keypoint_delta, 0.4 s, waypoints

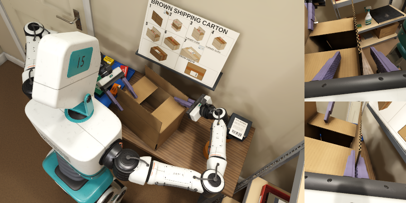R 223 1044 684, -61 48 63, 66 -15 74, 3. L -24 1050 651, 61 57 -54, -66 0 -75, 90. Base. Camera 1293, 8 84 53, 100 -9 0

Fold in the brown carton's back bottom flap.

R477516475541484546531468534 L500491500500500499500500499 B500500500
